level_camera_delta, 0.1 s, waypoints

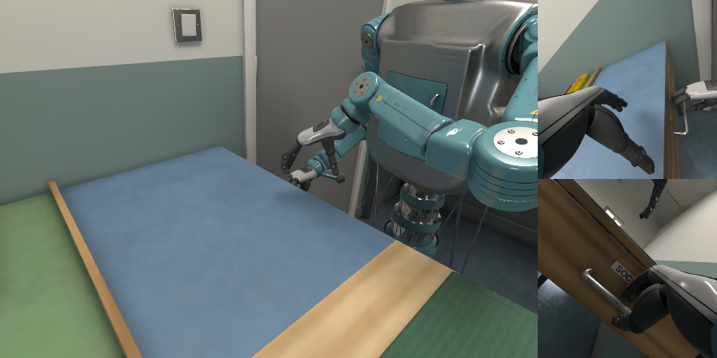R 69 519 811, -44 82 -38, -62 -58 -53, 37, tips 15 20 124, 21 71 125, 3 72 125. L 108 323 661, 1 100 9, 99 1 -16, 96, tips 15 12 123, 21 -105 124, 4 -106 125. Base. Camera 1216, 1 47 88, 100 -2 0

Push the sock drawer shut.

R540470535500500500521t500489500i500514500m501513500 L500500500t500500500i500500500m500500500 B500500500
